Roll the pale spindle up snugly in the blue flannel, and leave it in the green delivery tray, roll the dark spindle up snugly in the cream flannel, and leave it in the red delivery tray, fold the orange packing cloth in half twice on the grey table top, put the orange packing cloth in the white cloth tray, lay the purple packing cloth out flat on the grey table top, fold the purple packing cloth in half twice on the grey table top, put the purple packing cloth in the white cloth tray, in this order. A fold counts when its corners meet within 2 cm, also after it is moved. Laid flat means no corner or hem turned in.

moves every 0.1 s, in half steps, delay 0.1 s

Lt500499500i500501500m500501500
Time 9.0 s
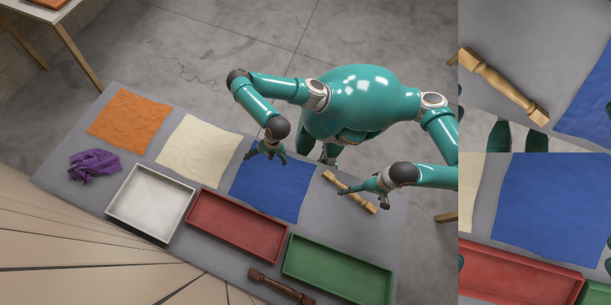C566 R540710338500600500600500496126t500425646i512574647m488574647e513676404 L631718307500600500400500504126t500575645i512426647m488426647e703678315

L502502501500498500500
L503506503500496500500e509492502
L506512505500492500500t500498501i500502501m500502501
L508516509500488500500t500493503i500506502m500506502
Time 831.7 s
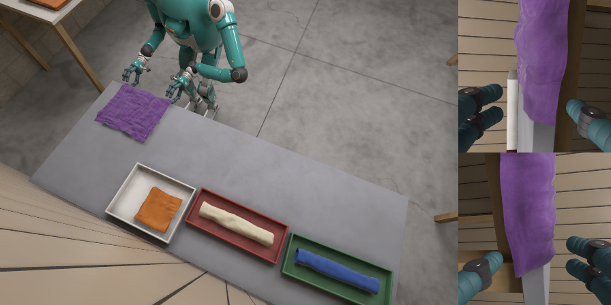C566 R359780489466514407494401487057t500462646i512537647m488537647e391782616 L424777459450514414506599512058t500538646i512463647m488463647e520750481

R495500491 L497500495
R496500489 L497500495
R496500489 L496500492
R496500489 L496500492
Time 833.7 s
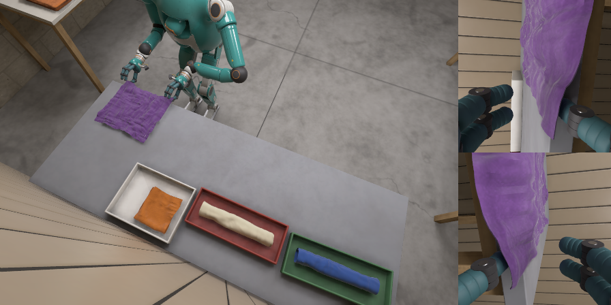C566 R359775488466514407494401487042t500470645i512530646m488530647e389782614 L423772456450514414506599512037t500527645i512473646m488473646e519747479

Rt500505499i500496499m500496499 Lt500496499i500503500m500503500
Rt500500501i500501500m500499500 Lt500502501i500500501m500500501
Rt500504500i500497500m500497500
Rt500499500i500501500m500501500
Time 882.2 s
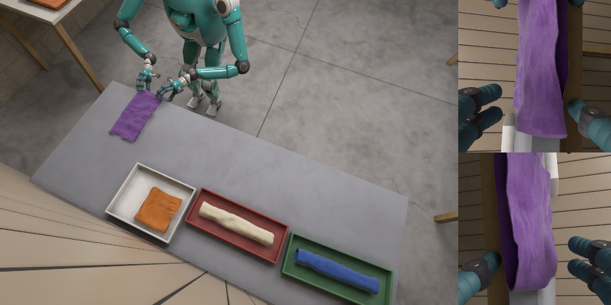C566 R382780471493513401494401487060t500461646i512538646m488538646e338757583 L410778458428513432506599512059t500539646i512462647m488463647e525767513

R498492499 L500494500
R502490501t500502500i500498500m500498500 L502492504t500497499i500502499m500502499
R503494505t500506500i500496500m500496500 L504494508t500494498i500505499m500505499
R504496511t500502500i500499500m500499500 L505498509t500500499i500501500m500501500
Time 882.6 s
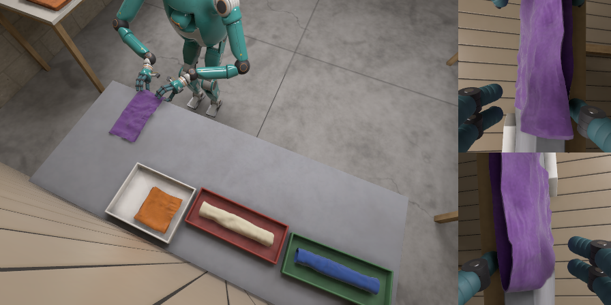C566 R381779471493513401494401487060t500461646i512538646m488538646e338757583 L410777458428513432506599512058t500538646i512463647m488463647e526767513

R504496511t500505499i500497500m500497500 L504496508t500498500i500501500m500501500
R505494509t500508498i500495499m500495499 L504492508t500495500i500503500m500503500
R504492508t500508499 L504492508t500494500i500504500m500504500
R503488505t500509498i500495499m500495499 L503492505t500494500i500504500m500504500
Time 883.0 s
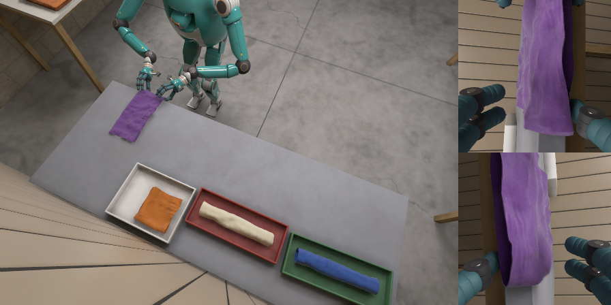C566 R382778473493513401494401487054t500463645i512534646m488534646e337757584 L411776460428513432506599512053t500536645i512466646m488466646e527767513

R502488504t500507499i500496500m500496500 L502490504t500494499i500505499m500505499
R502490504t500507499i500495500m500495500 L502490501t500498500i500502500m500502500
R502488504t500509499i500495500m500495500 L502490501t500498500i500502500m500502500
R500500500i500496500m500496500 L500502500t500499501i500502501m500502501
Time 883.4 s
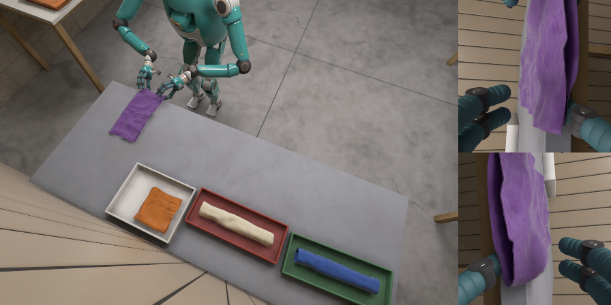C566 R383777474493514401494401487045t500466645i512529646m488529646e337756584 L411774461428513432506599512041t500529645i512471646m488471646e527766513

R500502497t500513498i500496500m500496500 Lt500498500i500501500m500501500
Rt500513498i500496500m500496500 Lt500494499i500504499m500504499
Rt500513497i500496499m500496499 L500500500t500491498i500507499m500507499
Rt500513497i500496499m500496499 Lt500492498
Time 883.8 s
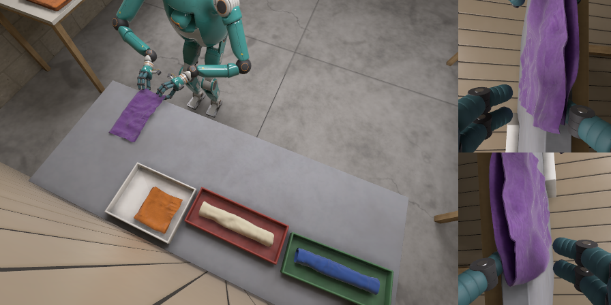C566 R383777474493514401494401487038t500468645i512524646m488524646e337757585 L411774461428513432506599512037t500527645i512473646m488473646e527766513

Rt500513497 Lt500494498i500506499m500506499
Rt500503500i500505502m500505502 Lt500507502i500496501m500496501
Rt500504500
Lt500508502
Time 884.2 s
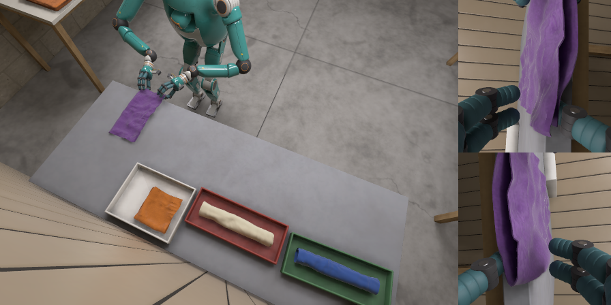C566 R383777474493514401494401486035t500469645i512521645m488521645e337757585 L411774461428513432506599512024t500520643i512478645m488479645e527766513

Rt500507499 Lt500504501
Rt500508499
Rt500509499i500501500m500501500
Rt500505499i500498500m500498500
Rt500507498i500495499m500495499
R500498500t500510497i500492498m500492498
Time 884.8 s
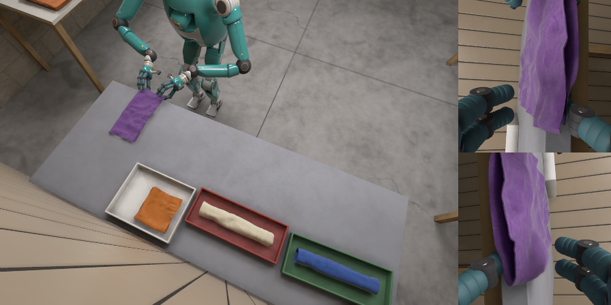C566 R383777474493514401494401487041t500468646i512526647m488526647e337757585 L411774461428513432506599512037t500528646i512474646m488474646e527766513

R500500500t500513497i500492498m500492498
R502500501
Rt500505500i500506501m500506501
R502496504t500505500i500508502
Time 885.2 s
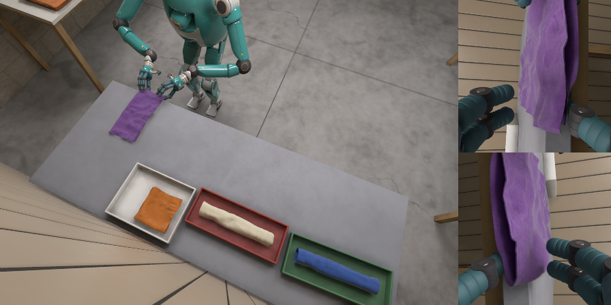C566 R383777474493514401494401487032t500469646i512518645m488518645e337757585 L411774461428513432506599512037t500528646i512474646m488474646e527766513

R502498504t500506500
R502502504t500508499
Rt500509499
Rt500507499 Lt500500499
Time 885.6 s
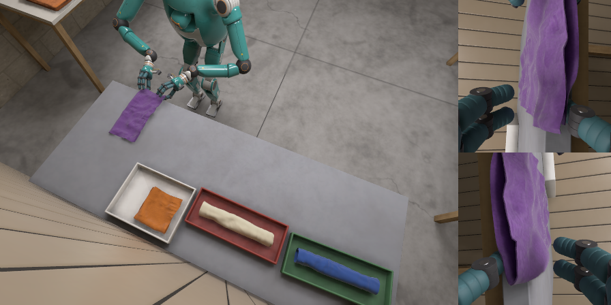C566 R383777474493513401494401487039t500469647i512525647m488525646e337757585 L411774461428513432506599512037t500528646i512474646m488474646e527766513

R500504500500500500500t500500499
R500502500t500497500
Lt500500501
Lt500500501
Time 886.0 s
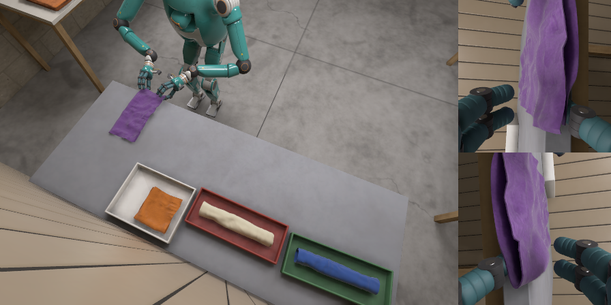C566 R383777474493513401494401488033t500475645i512526647m488525646e337757585 L411774461428513432506599512037t500528645i512474646m488474646e527766513

Li500501500m500501500
L500498500t500498500
R499498502t500501500i500499500 L500496500t500494498i500504499m500504499
R499496502t500503499i500497499m500499500 Lt500491498i500507499m500507499
R500496503t500506499i500495499m500496500 L502496501t500491497i500507498m500507498
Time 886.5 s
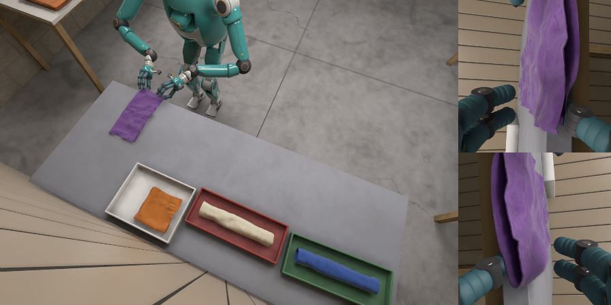C566 R383777475493513401494401488034t500474645i512525647m488525646e337757585 L411774461428513432506599512032t500525645i512476646m488476646e527766513

R502496501t500502500i500498500m500499500 L500496503t500494499i500505499m500505499
R502496501t500504499i500497499m500497499 L500496503t500504502i500498501m500498501
R500496500t500498501i500501501m500500501 L500496503500498500500i500496502m500496502
R500496500m500500501
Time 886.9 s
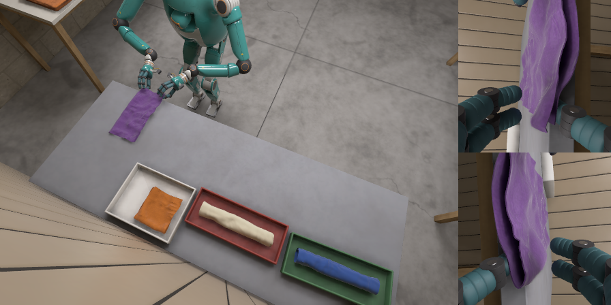C566 R383776475493513401494401488027t500478645i512522646m488523646e337757585 L412773461428513432506599512024t500521645i512480646m488480646e528766513

R502496501t500498501 L500498500
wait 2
Rt500501500i500499500m500499500 Lt500499500i500501500m500501500
hold
Ri500498500m500498500
R500502500t500503499i500497499m500498499 L502502501t500497499i500502499m500502499
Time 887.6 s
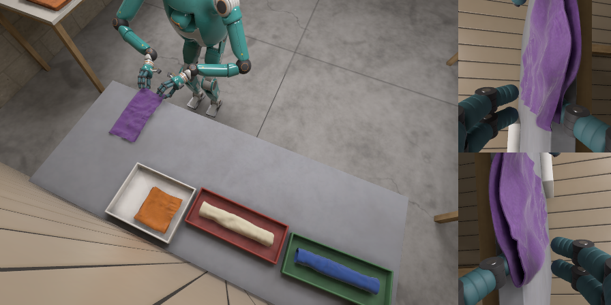C566 R384776475493513401494401488029t500477646i512523647m488522647e337757586 L412773461428513431506599512028t500523646i512478647m488478647e527766513

Rt500506498i500495498m500495498 L502504501t500494498i500505499m500504499
R500504500t500501500i500498500m500499500 L502504501t500499500i500501500m500501500
R502504501t500503499i500497499m500497499 L500504500t500497499i500503499m500503499
R502504501t500502501i500498501m500498501 L500506500t500498501i500503501m500503501
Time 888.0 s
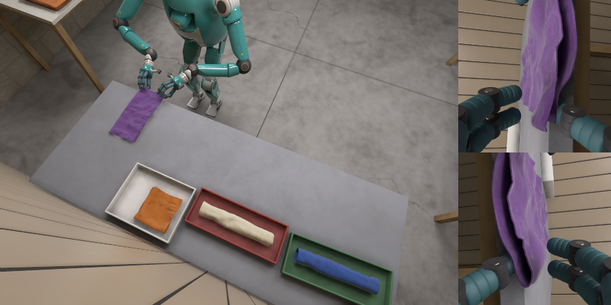C566 R384776475493513401494401488022t500480644i512519646m488519646e337757586 L412773461428513431506599512022t500519644i512480646m488480646e528767513

R502504501t500503501i500496501m500496501 L500506503t500497501i500504501m500504501
R499504502t500503501m500497501 L500504503t500497501m500503501
R499504502t500504500i500495500m500495500 L502504501502502501500t500500501i500501500m500501500
R500504500t500505500i500495500m500494500 L500504500t500496499i500504499m500504499
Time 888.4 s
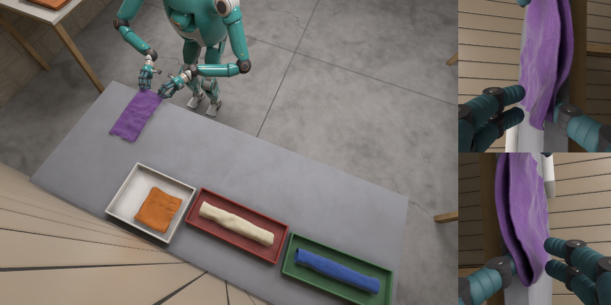C566 R384777476493513401494401488016t500483645i512516647m488516647e337758586 L412775462428513431506599512016t500517645i512484647m488483647e527767514

R502506501t500502499i500497499m500498499 L500506500t500496500i500505500m500505500
Rt500505498i500495498m500496498 Lt500495500i500505500m500505500
R499504502t500504500i500494500m500495500 L502504501t500496500i500505500m500505500
R500502500t500503501i500496501m500497501 Lt500495500i500505500m500505500
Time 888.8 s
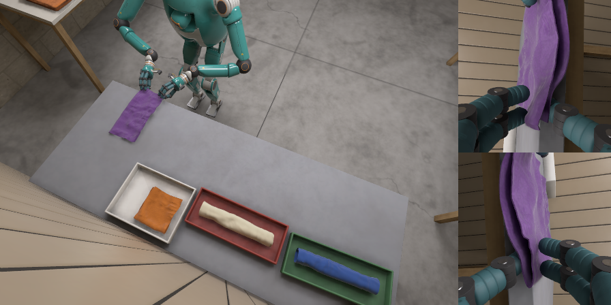C566 R384778476493513401494401488008t500487645i512512646m488512646e338758586 L412776462428513432506599513009t500514645i512487647m488487647e528767515

R500502500t500502501i500497501m500497501 Lt500495500i500505500m500505500
Rt500504500i500495500m500495500 L500502500t500495500i500505500m500505500
Rt500505500i500494500m500495500 Lt500495500i500506500m500506500
Rt500505500i500493499m500494500 Lt500494499i500506499m500506499
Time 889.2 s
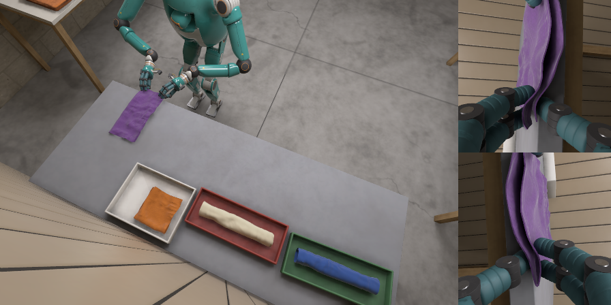C566 R384778476493513401494401488000t500491646i512507647m488508647e338758587 L412776462428513432506599513000t500509646i512493647m488492647e528768515

Rt500501499m500493499 Lt500497499i500507499m500507499
Rt500505498m500495498 Lt500493496i500506497m500506497
Rt500511496i500490496m500492496 Lt500488495i500509496m500509496
Rt500515494i500488495m500490495 Lt500484493i500511495m500511495
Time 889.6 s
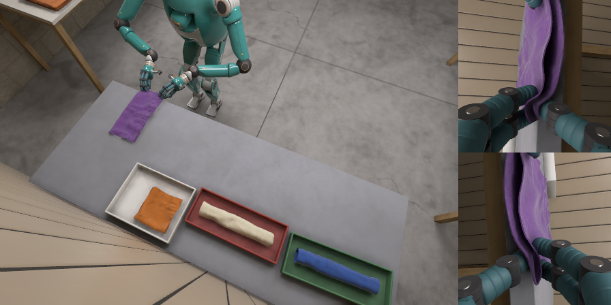C566 R384778476493513401494401488000t500490647i512506648m488506648e338758587 L412776462428513432506599513000t500508647i512495648m488495648e528768515

Rt500515493i500487494m500489495 Li500511495
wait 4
R500502500501500498500
hold
R500500500
hold
hold
R500492500503500500500 L500492500503500497500
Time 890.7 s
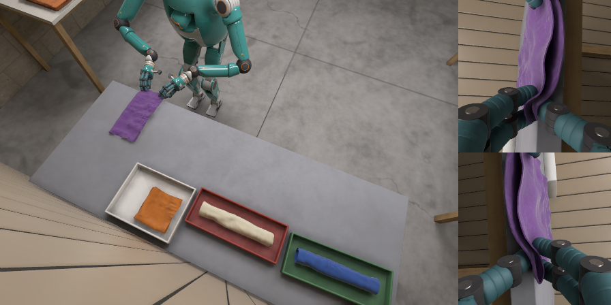C566 R384778476493513401494401487000t500491647i512506648m488506648e338758587 L412776462428513432506599513000t500507647i512495648m488495648e528768515

R502484501506500499500 L500484503505500497500
R502472501508500496500e481476485 L500472503508500496500
R503462503509500495500e477468481 L502464501511498496500
R502454504512500494500 L502454501513498493500
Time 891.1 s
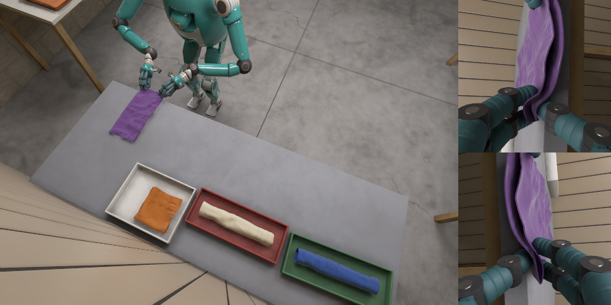C566 R384776476493516402493401484000t500491647i512506648m488506648e336756585 L412774462428516432507598516000t500507647i512495648m488495648e528765512

R502450504515498494500 L502450504515500491500e497456449
R502448504515498494500 L502448504513500493500e496454451
R503448503515500494500 L500448503513500493500e492458455
R503448503515500494500 L500448503513500493500e490460458
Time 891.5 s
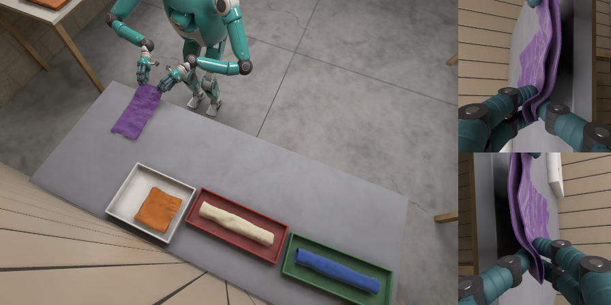C566 R384766477494525403489404475000t500491647i512506648m488506648e331747580 L413764463430526434512596525000t500507647i512495648m488495648e528757502

R502448504513500493500 L502448501513500493500
R502446504513500493500 L502446501513500493500
R503448503515500494500 L500448503513500493500
R502448501515500494500 L500446503513500493500
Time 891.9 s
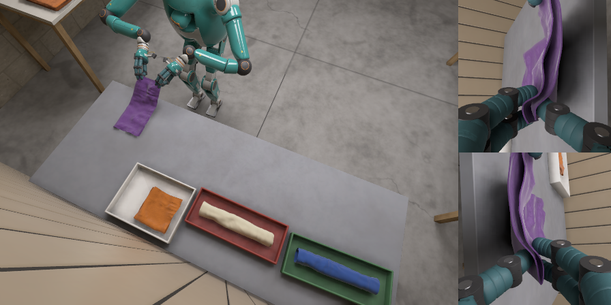C566 R385754478496537407483408464000t500491647i512506648m488506648e327738575 L413752464431537437517592536000t500507647i512495648m488495648e525748493

R500448503513500493500e487448474 L502448501513500493500
R502446504513500493500 L502448501513500493500e484452466
R502446504514500496500 L502448504513500493500
R503448505511498496500 L502446504512500494500
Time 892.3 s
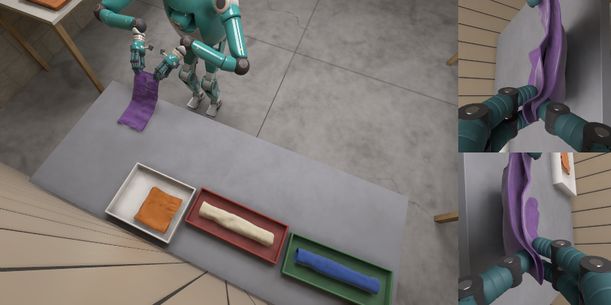C566 R385743478497546411479413455000t500491647i512506648m488506648e325728569 L413741464434547442521587545000t500507647i512495648m488495648e521739486

R503450505512498494500 L502448504512502494500
R502448507511500496500 L503448505509500495500
R502448507509500495500 L503448505509500495500
R504450508509500495500 L502450507509500495500
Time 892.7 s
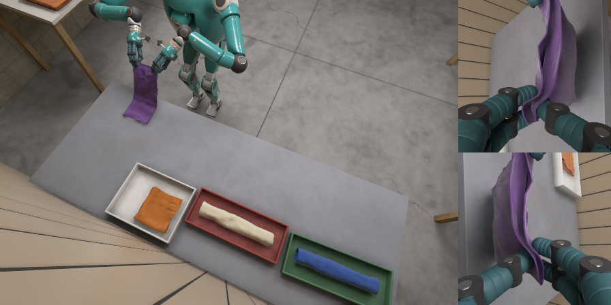C566 R386731479500554416476418448000t500491647i512506648m488506648e324719565 L414729465435554446525582552000t500507647i512495648m488495648e517730481

R504448508511500496500 L502448507509500495500
R505448509511500496500 L504448508511500496500
R505448509508500496500e501456486 L505448509511500496500
R505450509508500496500 L505450509509500495500e480456486
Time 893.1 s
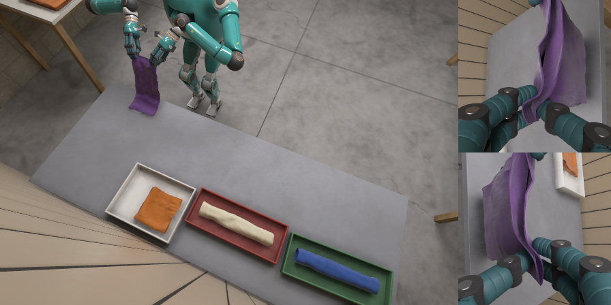C566 R387720481502560420473423442000t500491647i512506648m488506648e325711562 L414718467437560451528577558000t500507647i512495648m488495648e512722477

R505450509509500495500 L502450510508500496500e482454488
R505454509509500495500 L504454508508500496500e482460491
R504462508508500496500 L505462507508500496500
R502470507506500499500 L503468505505500497500
